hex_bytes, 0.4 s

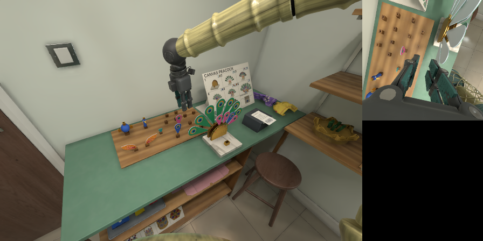R 17 360 567, 16 98 10, 50 0 -86, 26. Base. Head 0 39. Camera 596, 0 63 78, 100 0 0

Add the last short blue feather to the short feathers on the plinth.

65A6F7AEC7EA7717FEC48800800800800800
